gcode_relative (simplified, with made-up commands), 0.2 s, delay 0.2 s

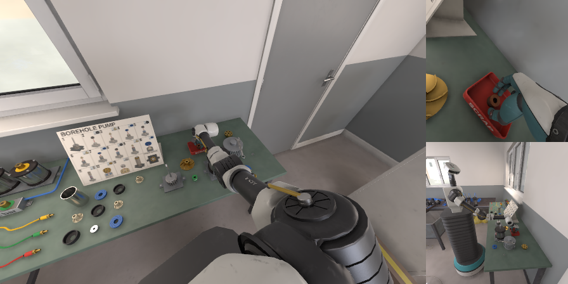R 644 -345 27, 0 0 -100, 99 11 0, 37, tips 15 21 124, 24 73 125, 6 73 125, -10 40 66, -21 40 59. Base. Head -35 45. Camera 63 -51 716, 57 -40 -71, -57 -82 0

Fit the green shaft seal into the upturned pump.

G91 G1 X-18.5 Y16.1 Z18.7 A-0.5 B-0.3 C3.4 S43.5
M100 (thumb) -0.1 -4.1 0.0
M100 (index) 0.0 3.1 0.0
M100 (middle) 0.0 3.1 0.0
M100 (little) 0.1 -1.0 1.2
